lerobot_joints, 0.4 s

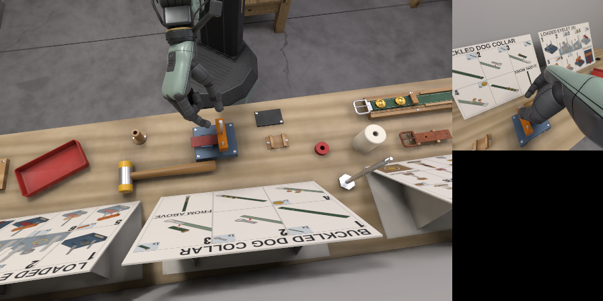R joints -34 33 105 2 -84 54, 639 442 166, 5 65 -76, 100 -8 0, 16, tips 20 32 149, 20 81 150, 8 53 90, -13 48 80. Torso joints 561. Base. Camera 866 622 708, -29 -18 -94, -50 87 -1
{"j1.pos": -34.3, "j2.pos": 32.5, "j3.pos": 104.6, "j4.pos": 1.5, "j5.pos": -84.3, "j6.pos": 53.9, "grip.pos": 14, "thumb_x.pos": 20.0, "thumb_y.pos": 31.6, "thumb_z.pos": 148.7, "index_x.pos": 20.4, "index_y.pos": 81.0, "index_z.pos": 150.5, "middle_x.pos": 8.2, "middle_y.pos": 52.7, "middle_z.pos": 89.5, "ring_x.pos": -13.4, "ring_y.pos": 48.4, "ring_z.pos": 79.6, "t1.pos": 560.7, "forward.pos": 0.0, "left.pos": 0.0, "turn_left.pos": 0.0}

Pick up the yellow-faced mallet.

{"j1.pos": -31.0, "j2.pos": 34.9, "j3.pos": 108.2, "j4.pos": 3.7, "j5.pos": -94.1, "j6.pos": 40.8, "grip.pos": 14, "thumb_x.pos": 19.8, "thumb_y.pos": 31.6, "thumb_z.pos": 148.7, "index_x.pos": 20.4, "index_y.pos": 80.9, "index_z.pos": 150.4, "middle_x.pos": 8.2, "middle_y.pos": 52.8, "middle_z.pos": 89.7, "ring_x.pos": -13.1, "ring_y.pos": 48.6, "ring_z.pos": 79.1, "t1.pos": 560.6, "forward.pos": -0.1, "left.pos": 0.0, "turn_left.pos": 0.0}
